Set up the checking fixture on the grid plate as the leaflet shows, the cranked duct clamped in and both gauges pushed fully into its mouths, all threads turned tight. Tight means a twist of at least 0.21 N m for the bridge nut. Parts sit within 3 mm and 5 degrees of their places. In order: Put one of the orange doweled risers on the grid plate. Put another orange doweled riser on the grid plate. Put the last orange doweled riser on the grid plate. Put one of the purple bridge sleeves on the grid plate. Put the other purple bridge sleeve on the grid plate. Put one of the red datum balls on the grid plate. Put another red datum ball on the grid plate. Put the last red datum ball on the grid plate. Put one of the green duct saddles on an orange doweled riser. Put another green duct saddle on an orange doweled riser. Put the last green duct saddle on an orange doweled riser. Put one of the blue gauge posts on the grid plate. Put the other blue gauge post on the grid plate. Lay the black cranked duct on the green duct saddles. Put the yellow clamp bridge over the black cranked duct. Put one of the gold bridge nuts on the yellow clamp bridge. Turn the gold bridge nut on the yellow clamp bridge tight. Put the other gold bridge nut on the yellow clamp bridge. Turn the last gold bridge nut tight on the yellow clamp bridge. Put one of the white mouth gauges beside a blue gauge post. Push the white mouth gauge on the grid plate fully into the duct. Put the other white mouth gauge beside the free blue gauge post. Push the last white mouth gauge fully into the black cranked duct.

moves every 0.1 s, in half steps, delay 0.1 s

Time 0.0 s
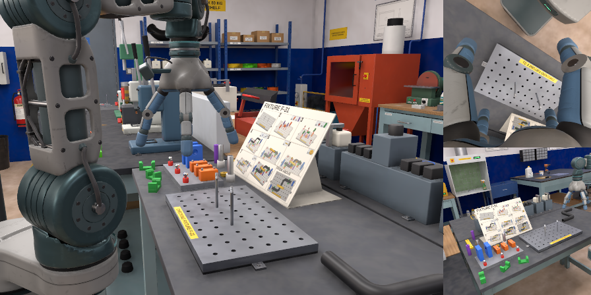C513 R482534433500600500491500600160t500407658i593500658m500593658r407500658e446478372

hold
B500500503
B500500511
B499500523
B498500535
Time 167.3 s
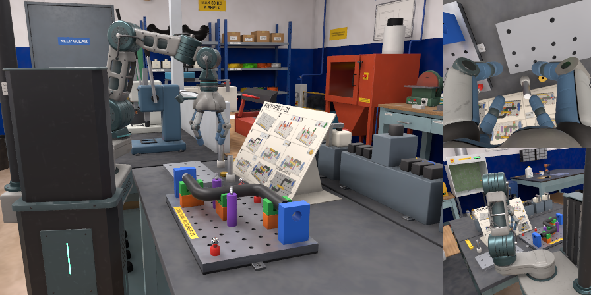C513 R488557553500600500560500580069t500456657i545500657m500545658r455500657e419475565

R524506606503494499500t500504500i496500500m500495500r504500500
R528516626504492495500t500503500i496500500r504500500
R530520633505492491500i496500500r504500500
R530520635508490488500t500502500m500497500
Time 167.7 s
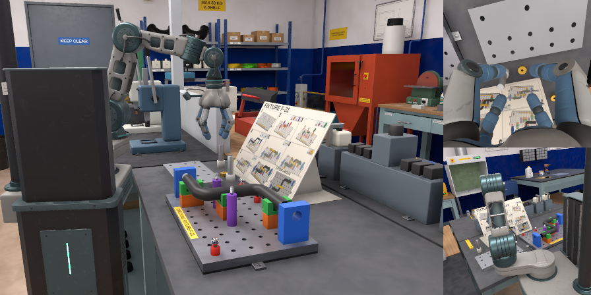C513 R493558574501600500557499582057t500462657i540500657m500538657r460500657e422476569

R531522635510490486500t500506498i493500498m500492497r507500498
R541526630513490485500t500502500i499500500m500498500r502500500
R550530622514490483500t500499501i500500501m500502501r500500501
R559534606511490485500t500497501
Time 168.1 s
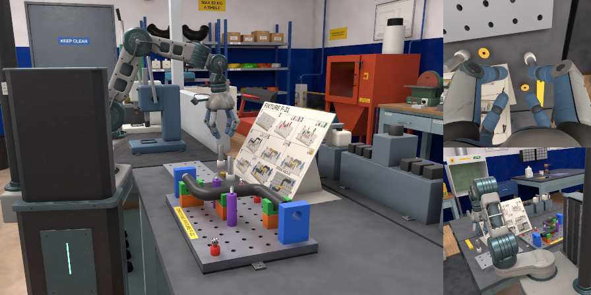C513 R500562602510599507551489586047t500466656i535500656m500533656r465500656e427479577

R568538590508492488500m500503501
R583544572501494496500
R591548557496494505500
R588552546490494514500
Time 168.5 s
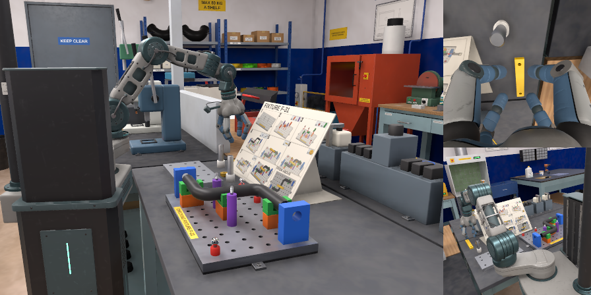C513 R514570622515598511545483588054t500463657i537500658m500537658r463500658e441487585

R575552536486496519500
R550548522486496517500
R526540510490498514500
R509522505
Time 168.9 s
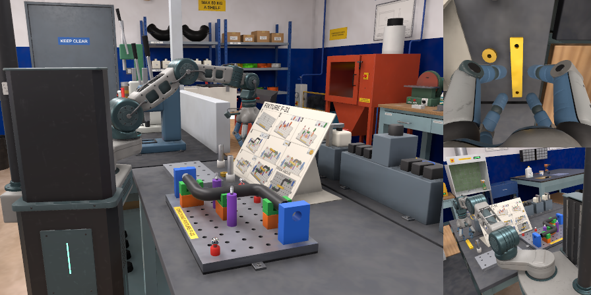C513 R528581630503600502543497590054t500463657i537500658m500537658r463500658e464505593

hold
hold
hold
R499524497
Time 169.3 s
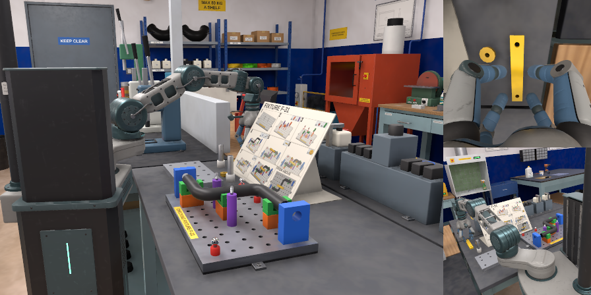C513 R529583630500600500543500591054t500463657i537500658m500537658r463500658e468510594

R497548497
R496556499
R500546500
R500526500
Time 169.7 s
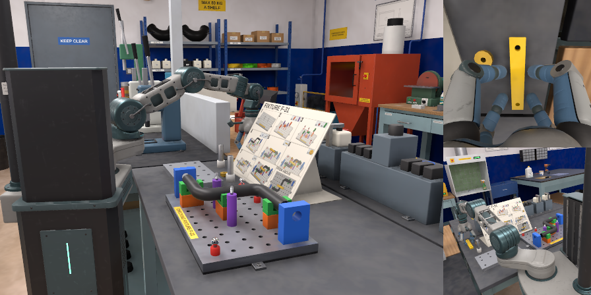C513 R529591630500600500543500591054t500463657i537500658m500537658r463500658e468511595

hold
hold
Rt500506500i493500500m500494500r507500500
Rt500502499i497500499m500497499r503500499
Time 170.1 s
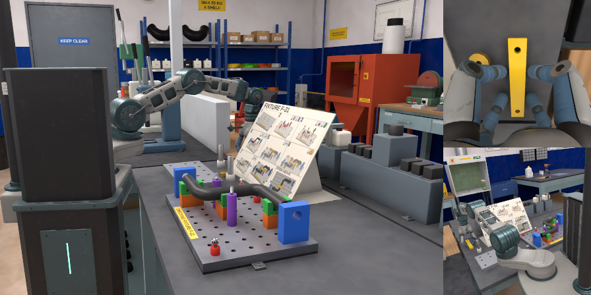C513 R529595630500600500543500591054t500463657i537500658m500536658r463500658e468513595

Rt500506498i489500497m500490497r510500497
Rt500511496i482500493m500482493r518500493
Rt500515494i477500490m500477490r523500490
R500500500i481500492m500480492r520500492
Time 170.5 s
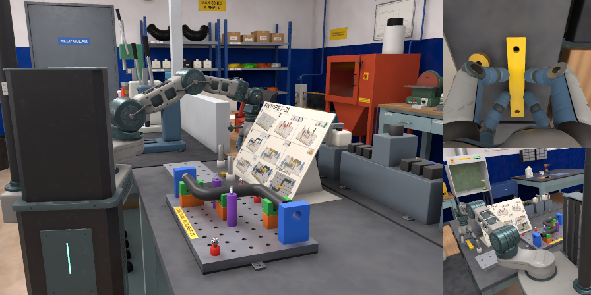C513 R529595630500600500543500590039t500470656i528500656m500528656r471500656e468513595

Rt500511496
Rm500482492
hold
Ri483500493
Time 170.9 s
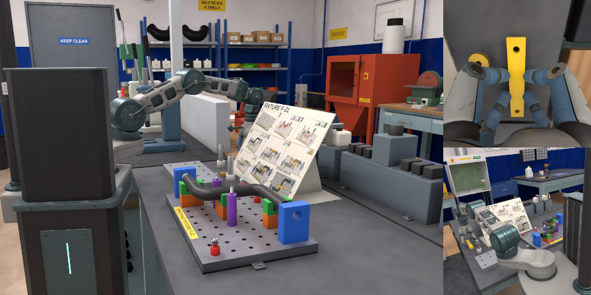C513 R529595630500600500543500590037t500471655i527500655m500528656r472500656e468513595

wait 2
R498474499502502501500
R495444496502506501500e487482494
R483416488500512500500e473462492
R468402482500516500500
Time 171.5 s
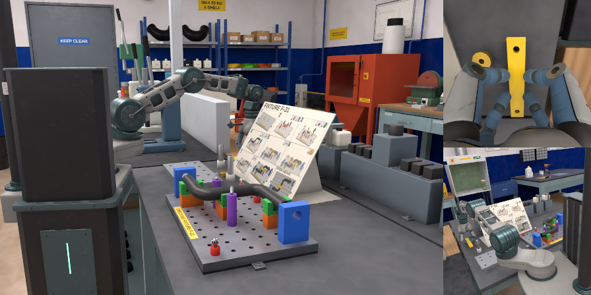C513 R529589630500600501544499590037t500471656i527500656m500528656r472500656e467511594

R451400470499520502500
R437406462499522502500
R426418456497522501500
R420430448497524501500
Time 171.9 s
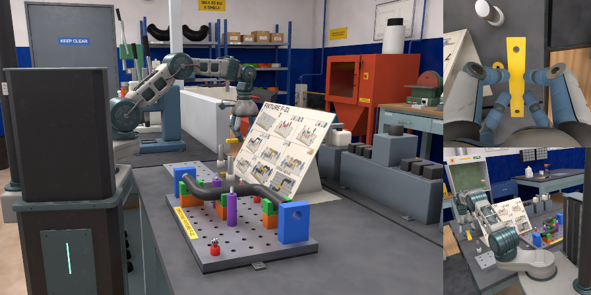C513 R520569624500600501556499583037t500471656i527500656m500528656r472500656e456497590

R423442438499526502500
R431450426499526502500
R443460413499528502500
R453466402497530501500
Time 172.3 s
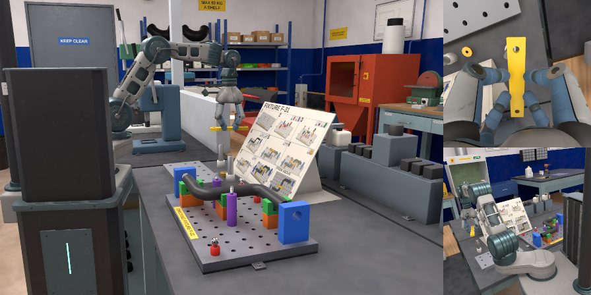C513 R504556611501600501570499571037t500471656i527500656m500528656r472500656e438484582

R465474391497532501500
R475480384499534502500
R487488374499534502500
R495494367497536501500
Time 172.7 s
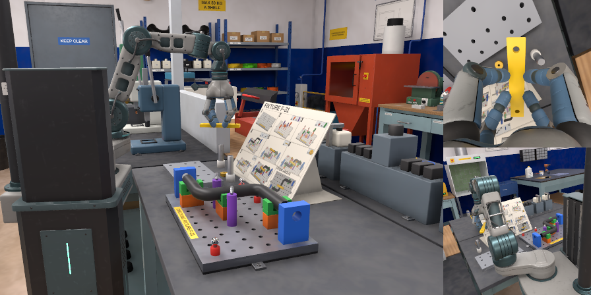C513 R496550590501600501584499554037t500471656i527500656m500528656r472500656e426477573

R502496365497538501500
R505498363499540502500
R505500361499540502500
R505500361499538502500
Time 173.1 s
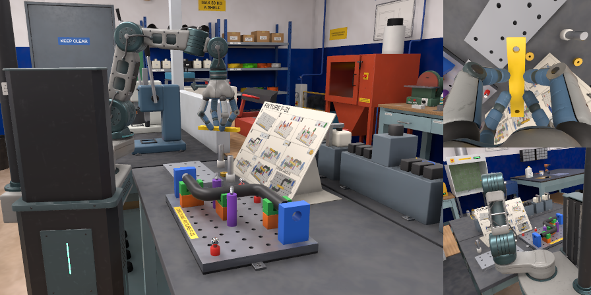C513 R496549561501600501596499529037t500471656i527500656m500528656r472500656e424475566

R505498363497538501500
R505498361497538501500
R505498361498536499500
R507498364498534499500
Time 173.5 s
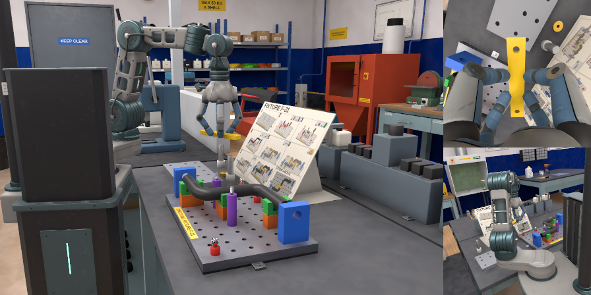C513 R497549532500600501600500501037t500471656i527500656m500528656r472500656e431475558

R507498364500532500500
R505500363500532500500
R505502363498530499500
R505504370498526499500
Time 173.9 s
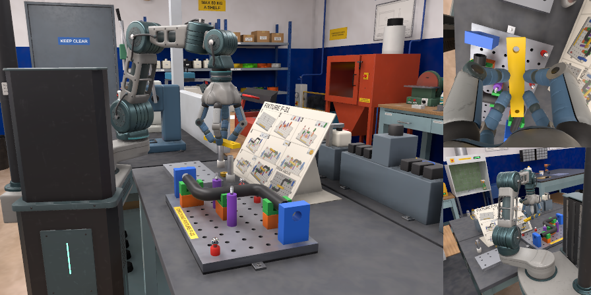C513 R499549503500600501597500477037t500471656i527500656m500528656r472500656e441477546

R504512384498522499500
R504526401498518499500e536530438
R503542428498514499500
R502554453500510500500
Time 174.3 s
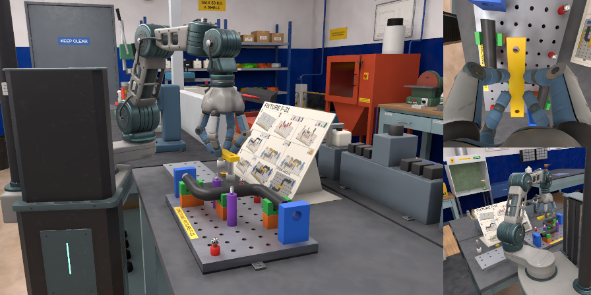C513 R500552478500600500592500461037t500471656i527500656m500528656r472500656e450482530

R501552475500506500500
R501542490498504499500
R500522500
R499508502
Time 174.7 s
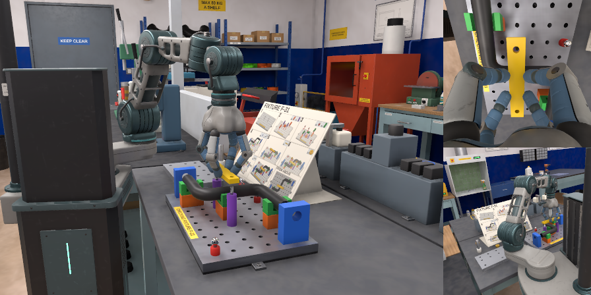C513 R500562471500600501590501456037t500471656i527500656m500528656r472500656e454486525

hold
hold
hold
hold
hold
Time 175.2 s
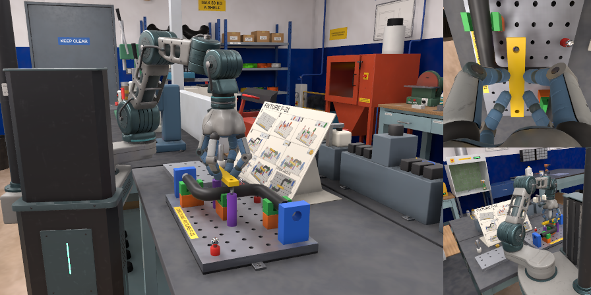C513 R500563471500600500590500456037t500471656i527500656m500528656r472500656e453486525

R501500498500502500500m499482492r519500491
R501502496m499482492
R501506498m499482492
R500510500m499482492
R500512500m499482492
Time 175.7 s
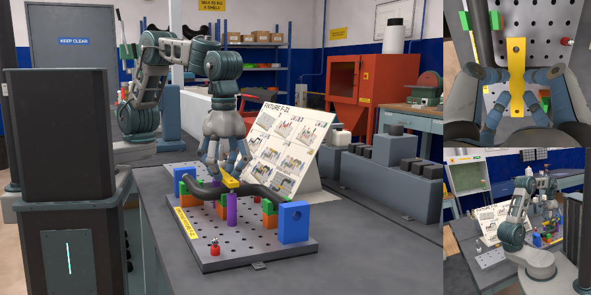C513 R500564471500600500589500455037t500471656i527500656m500528656r472500656e454486525

R500512500m499482492
R500510500m499482492
R500510500m499482492
R500510500m499482492
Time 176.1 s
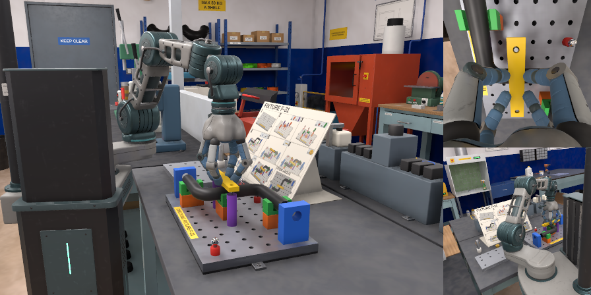C513 R500567471500600500589500455037t500471656i527500656m500528656r472500656e454486524

R500510500m498482492
R500510500m498482492
R500508500m498482492
Rm498482492
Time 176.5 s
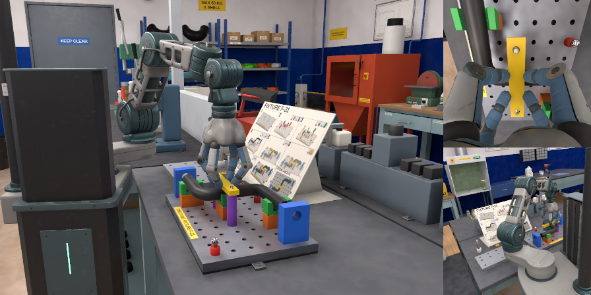C513 R500569471500600500589500455037t500471656i527500656m500528656r472500656e454487524

Rm498482492
R498500499m498482492
Rm498482492
R500500500t500508497i487500495m499486494r515500494
Rt500503499i496500498m500495498r505500498
Rt500499500i501500500m500501500r499500500
Rt500497500i503500500m500503500r497500500
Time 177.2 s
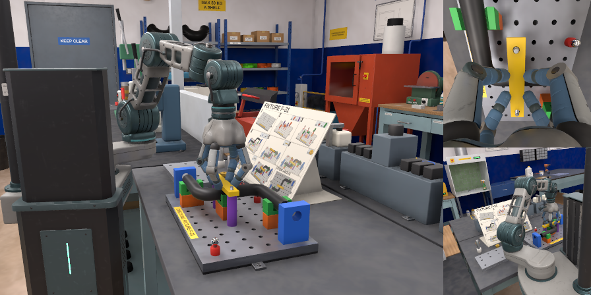C513 R500569471500600500589500455039t500470656i528500656m500529656r471500656e454487524

Rt500495500i505500500m500505500r495500500
Rt500490501i512500501m500511501r489500501
Rt500489501i513500501m500513501r488500501
Rt500494501i508500501m500508501r492500501
R499496502t500505501i497500501m500497501r503500501
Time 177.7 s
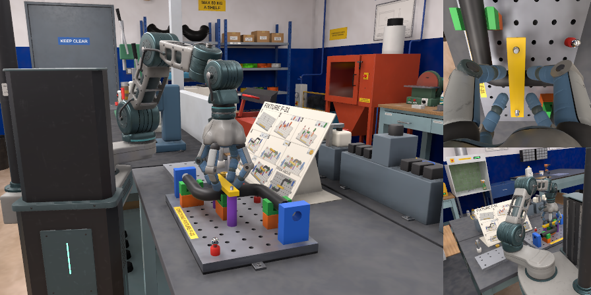C513 R500569471500600500589500455057t500461656i537500657m500538657r462500657e454487524

R499478504t500510501i490500501m500490501r510500501
R500460513500496500500t500502500i499500500m500499500r501500500
R500458540500488500500t500504499i492500498m500492498r509500498
R500466573500480500500t500503500i496500500m500496500r504500500
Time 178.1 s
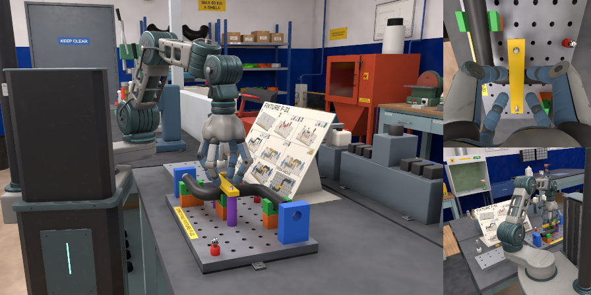C513 R500565472500600500590500456049t500466658i534500658m500534658r465500658e453486525

R500474607500470500500t500507498i490500497m500490497r511500497
R501478626500460500500t500511496i484500494m500484494r516500494
R500480636500452500500t500499500i501500500m500501500r499500500
R501482640500446500500t500502500i496500499m500496499r504500499
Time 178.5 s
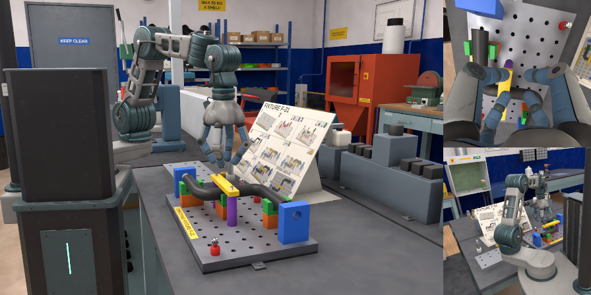C513 R500559492501600500597499476035t500472655i526500655m500526655r474500655e446481539

R501482640502442501500t500494503i508500504m500508504r493500504
R501482640501438503500t500502500i497500500m500497500r504500500
R501482640501436503500t500498501i505500502m500505502r494500502
R501486639500438500500t500499501r496500501
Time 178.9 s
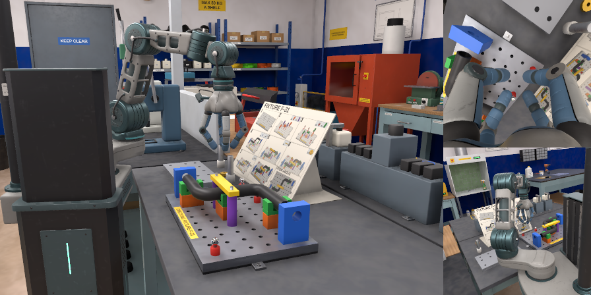C513 R500555522500600499598500517037t500470657i527500656m500527656r474500656e436477554

R501494632502440501500
R501504624502446501500i503500501
R501516611502452501500
R501526599502458501500
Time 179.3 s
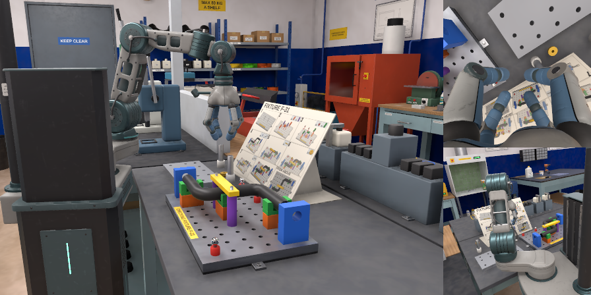C513 R500554550500600500582500557041t500469658i530500657m500530657r470500657e430476563

R502538582500464500500
R502550570500468500500
R499560556503470499500
R499568544503474499500
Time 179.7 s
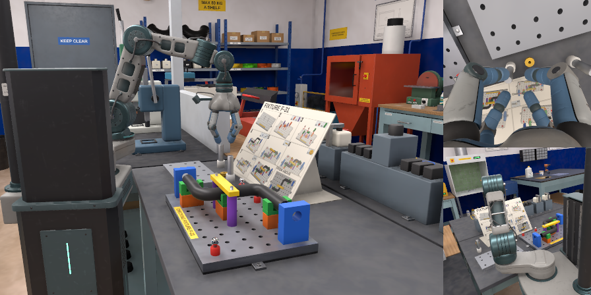C513 R500562568500600499563501578042t500469658i530500657m500530657r470500657e431478568

R499574531500476500500e518520516
R502576520500480500500
R499564510501486498500
R499548502501492498500
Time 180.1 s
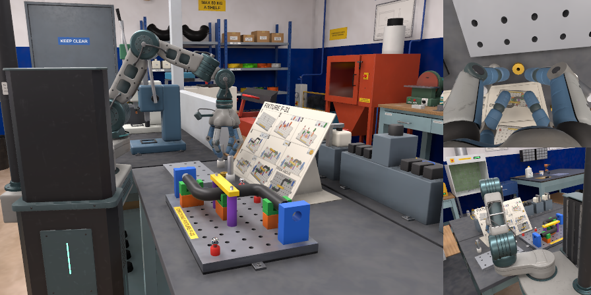C513 R500577576499600500548500588042t500469658i530500657m500530657r470500657e435482571

R500524500
hold
hold
hold
R498524499
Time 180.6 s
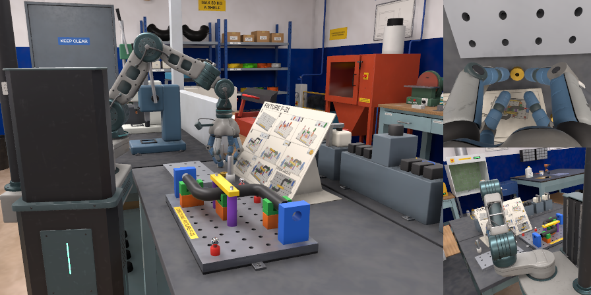C513 R500583576500600500544500590042t500469658i530500657m500530657r470500657e437483571

R498548499499498502500
R500556500
R500546500
R498528499
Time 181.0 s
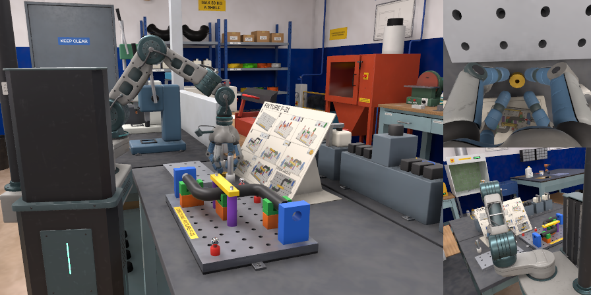C513 R500591576499600500544500590042t500469658i530500657m500530657r470500657e441486571

hold
hold
Rt500506500i494500500m500495500r505500500
Rt500512500i488500500m500489500r511500500
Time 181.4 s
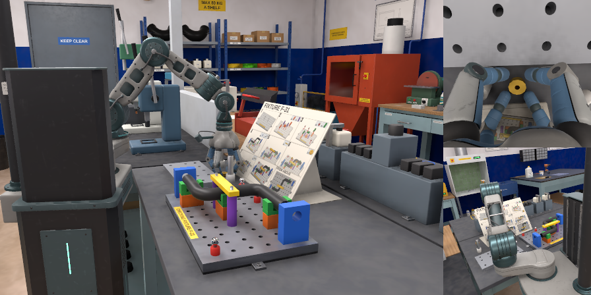C513 R500595576499600500544500590041t500469658i530500657m500530657r470500657e442487572

Rt500513500r511500500
Rt500506499i493500500m500490500r510500500
Rt500503498i496500498m500497498r503500498
Rt500508495i487500493m500488493r512500493
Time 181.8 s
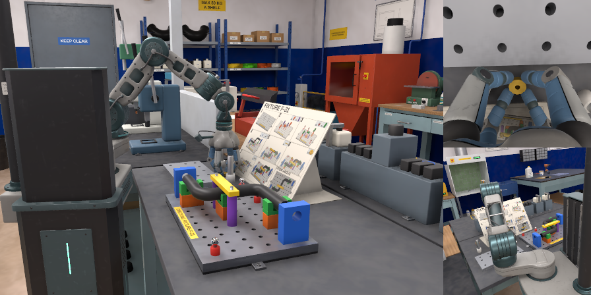C513 R500594576500600500544500590026t500478658i523500659m500523659r478500659e442487572

Rt500514493i479500489m500480489r519500489
Rt500515493i477500488m500477488r522500488
Ri478500488m500479489
hold
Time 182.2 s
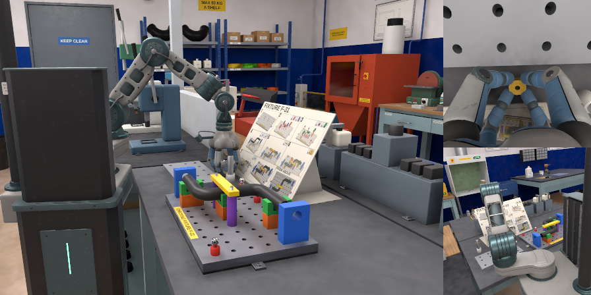C513 R500595576499600500544500590023t500480657i521500657m500522657r479500657e442487572

hold
hold
R500474500
R501446498500496500500
R500422492500494500500
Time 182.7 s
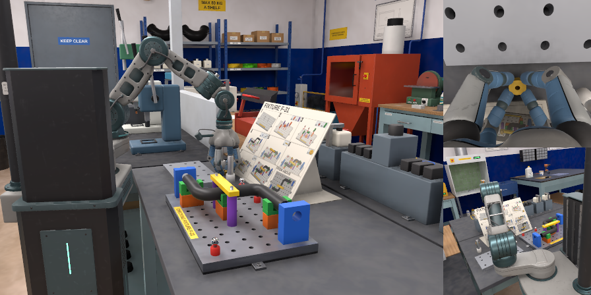C513 R500591576500600500543500590023t500480657i521500657m500522657r479500657e441486572

R499412483500492500500
R499410475500490500500
R498416466500488500500
R498426458500488500500
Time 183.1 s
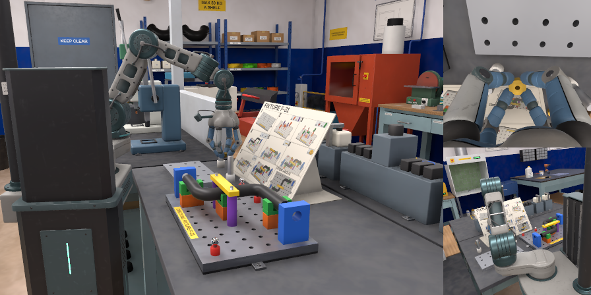C513 R500573572500600500537500593023t500480657i521500657m500522657r479500657e434480570

R498436447500490500500
R497446436499488502500
R495454427499488502500
R496462417500486500500
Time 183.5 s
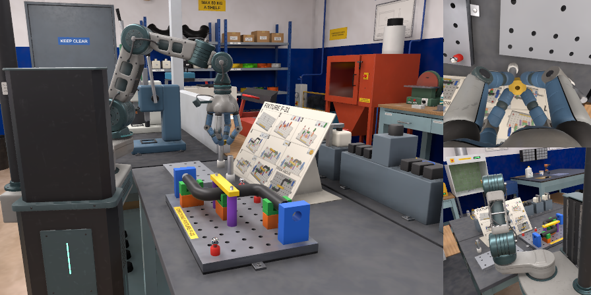C513 R499560560500600500529500596023t500480657i521500657m500522657r479500657e430477566

R495470406500484500500
R494482398499484502500
R495490394500484500500
R494498385500482500500
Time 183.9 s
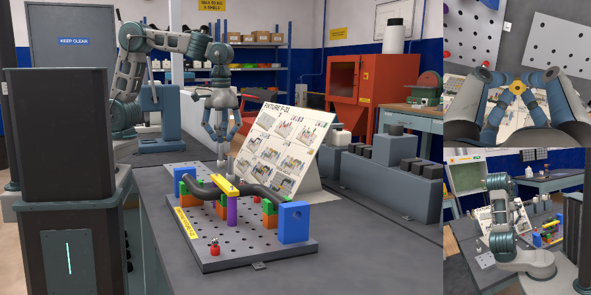C513 R498555540500600500518500598023t500480657i521500657m500522657r479500657e430476561

R492504378500480500500
R493508372500482500500
R494508370500482500500
R491508372498484499500
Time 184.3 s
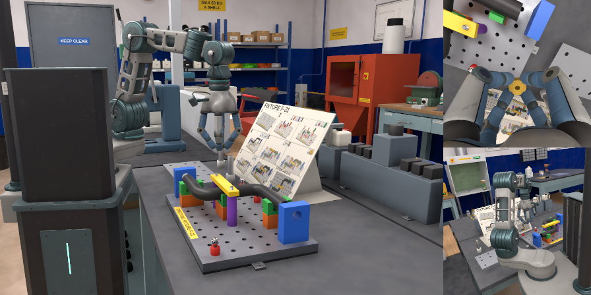C513 R497555514500600501505499600023t500480657i521500657m500522657r479500657e436476552

R491508380498486499500e535520442
R494512398498488499500
R496520419498492499500
R498526451498496499500
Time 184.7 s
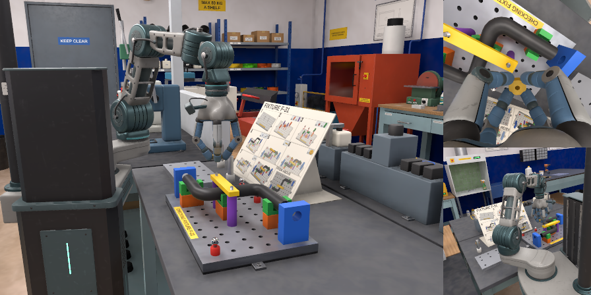C513 R495558490500600501495499600023t500480657i521500657m500522657r479500657e443480540

R498528479
R497520495
hold
hold
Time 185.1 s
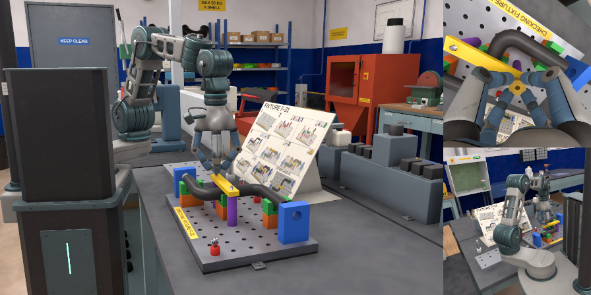C513 R495563485500600500493500600023t500480657i521500657m500522657r479500657e446481536

hold
hold
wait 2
R500504500
R501506498499500502500
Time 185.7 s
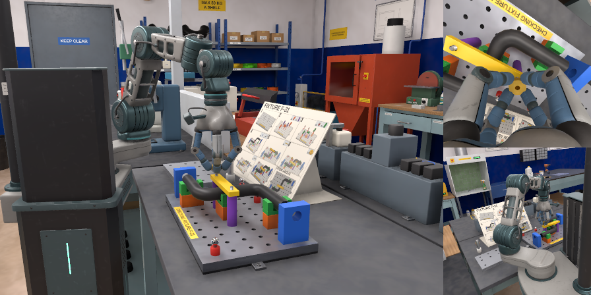C513 R495563485500600500494500600023t500480657i521500657m500522657r479500657e446481536

R501508498
R500510500
R499510502
R500508500
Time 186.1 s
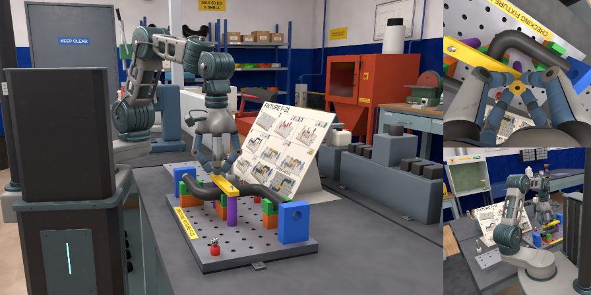C513 R495564485499600500494500600023t500480657i521500657m500522657r479500657e447482535

R500500500
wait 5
R501502503
R501504503500506500500t500512494i479501488r520501489
R501504503500544500500i479501489r519501490
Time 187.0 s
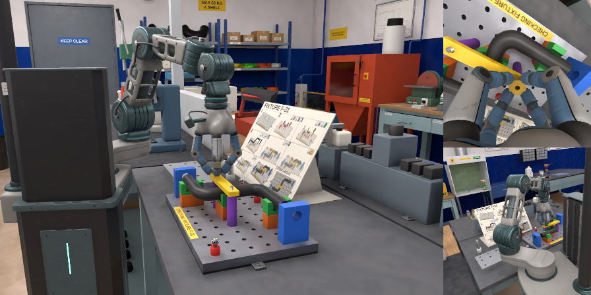C513 R495565485500600500494500600023t500480657i521500657m500522657r479500657e447482535

R502502501500588500500t500512495i480501489m500481490r519501490
R502502501500610500500i480501489r518501491
R502502501500614500500t500511495i480501490r518501491
R502502501500614500500i480501490r518501491
